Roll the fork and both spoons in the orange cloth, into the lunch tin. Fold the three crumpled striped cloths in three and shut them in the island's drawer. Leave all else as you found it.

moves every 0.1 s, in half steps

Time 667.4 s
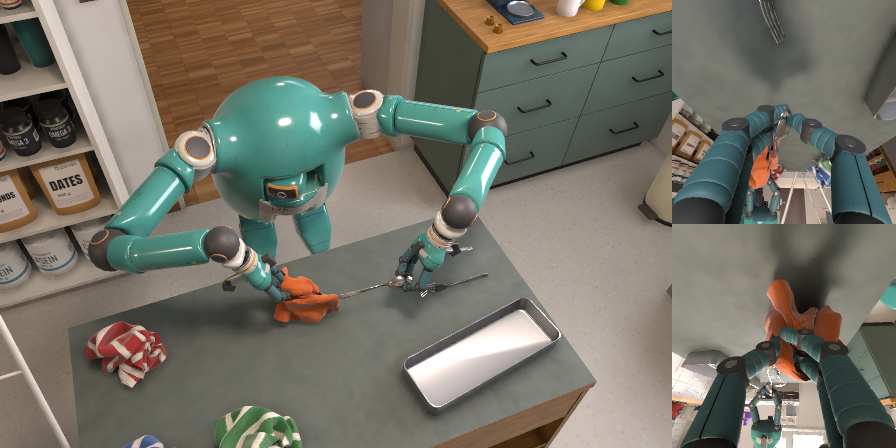C550 R465784440546588510467506594000t500494646i512504647m488502645e370760450 L535786448459590488528500404000t500515644i512500645m488498647e585738525

L513500502
L513500502
L511500502
L513500502
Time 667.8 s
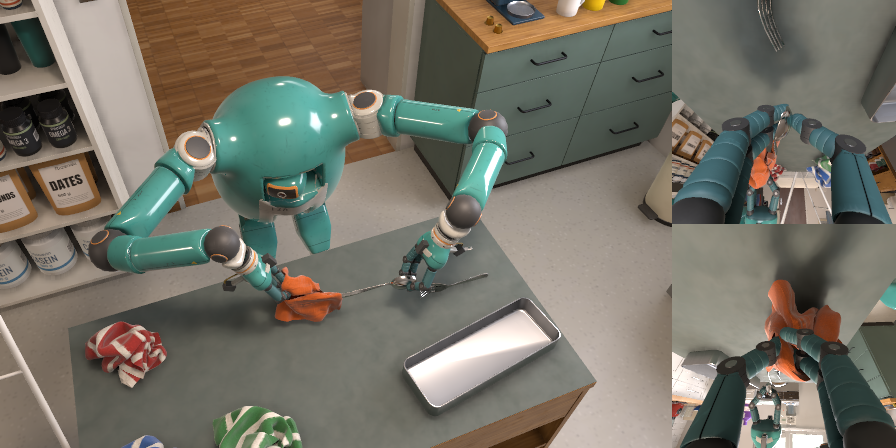C550 R465784440546588511466506594000t500494646i512504647m488502645e370760450 L537786448458590488527500404000t500515644i512500645m488498647e585738526

L515500501
L515500501
L515500501
L517500503
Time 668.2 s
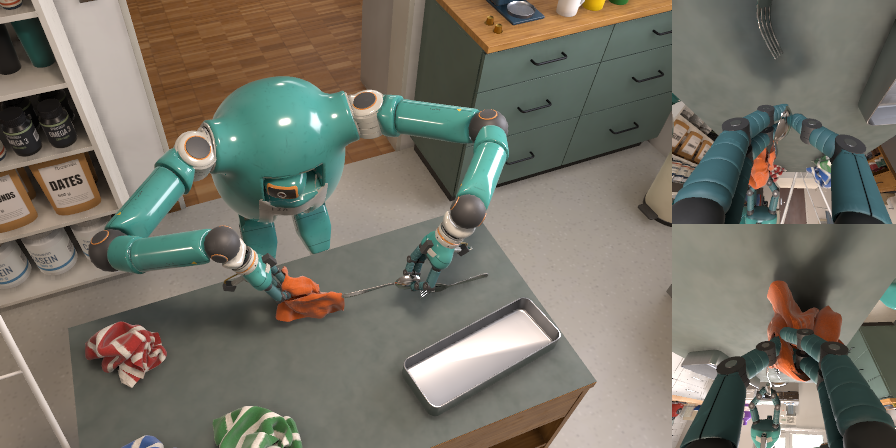C550 R465784440546588511466506594000t500494646i512504647m488502645e370760450 L539786449459590488527500404000t500515644i512500645m488498647e586738527

L515500503
L513498502
L510500500
L510500500
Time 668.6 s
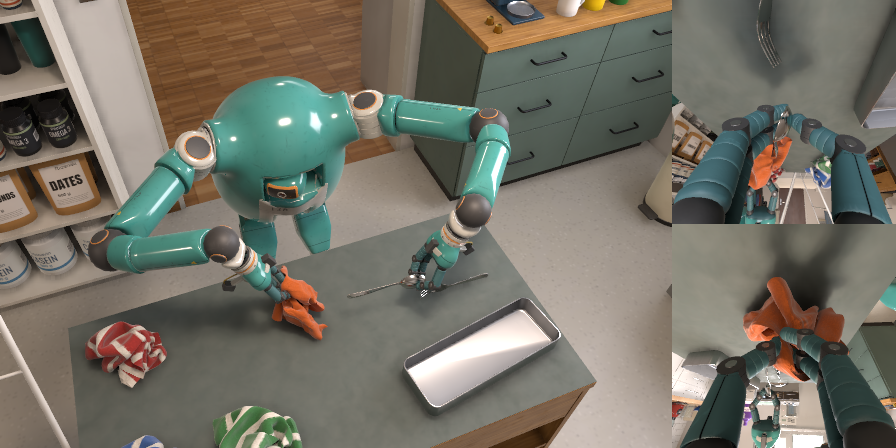C550 R464784440546588510467506594000t500494646i512504647m488502645e370760450 L542786449459590488528500404000t500515644i512500645m488498647e586738528

L511500502
L511500502
L506500501
hold
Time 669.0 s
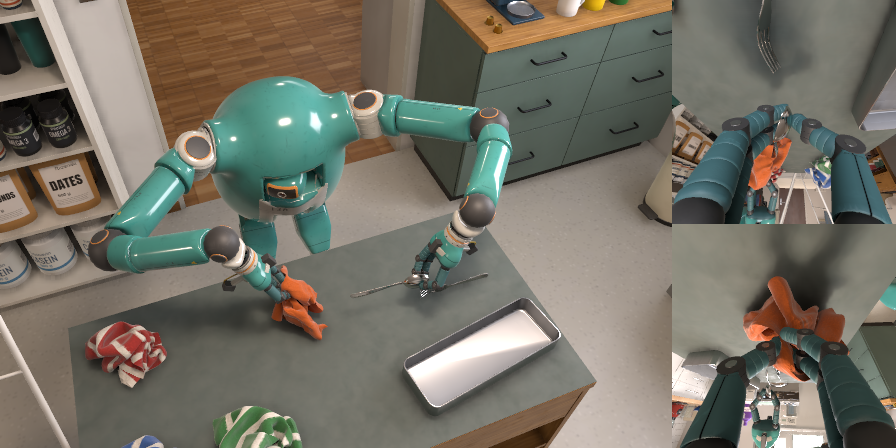C550 R464784440546588510467506594000t500494646i512504647m488502645e370760450 L544786449459590488528500404000t500515644i512500645m488498647e587738529

hold
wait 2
L520500531507496503500
L540500561511492506500
L549500574513490506500i500524485m500524486
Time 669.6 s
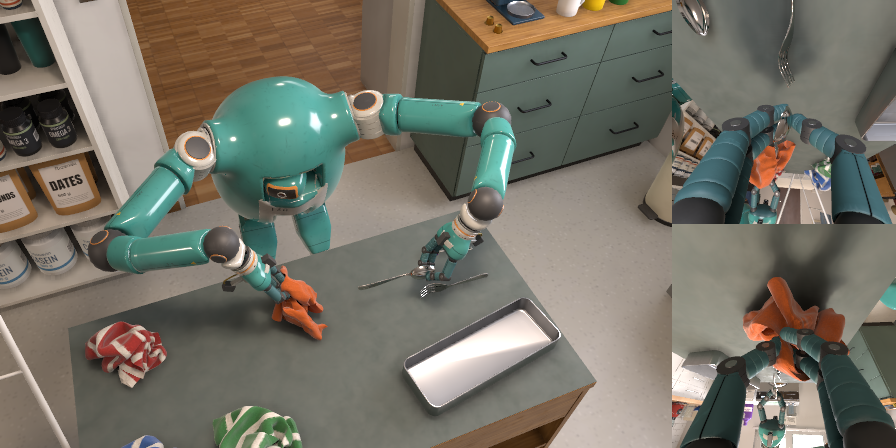C550 R465784439546588510467506594000t500494646i512504647m488502645e370760450 L550786458457590491531506405000t500515644i512500645m488498647e589738534

L547500572513490506500
L544502569513492506500
L542502569514492508500
L540502568514490508500
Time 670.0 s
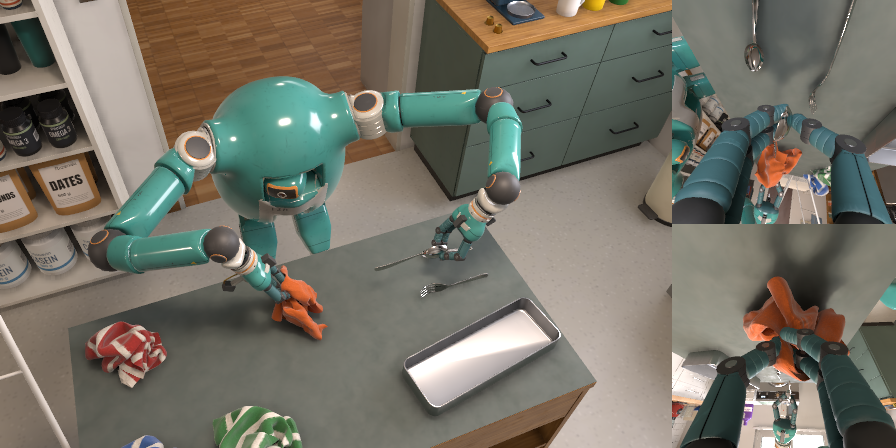C550 R465784440546588510467506594000t500494646i512504647m488502645e370760450 L560787475452588497538518409000t500515644i512500645m488498647e593737552

L540504568515490505500
L537506566517494505500
L535508567520498506500
L538516570520500508500
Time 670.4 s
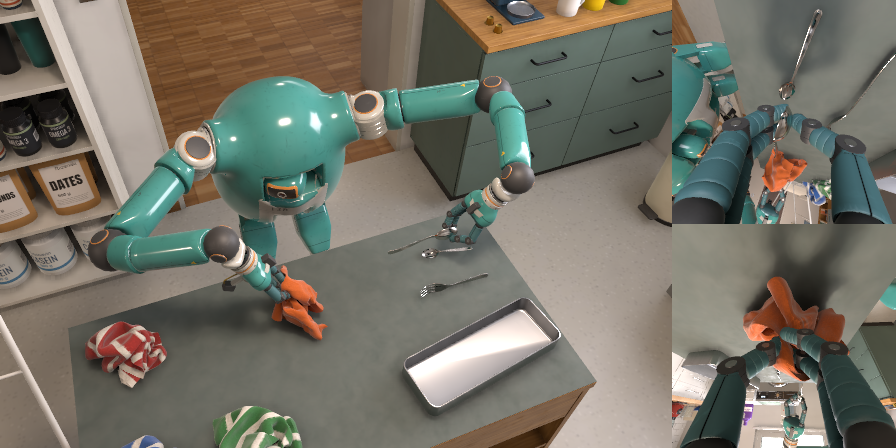C550 R464784440546588510467506594000t500494646i512504647m488502645e370760450 L567788489449586506540530413000t500515644i512500645m488498647e594737559

L536522570522500508500
L533524567522500508500
L530526559520500506500
L526528550520500506500
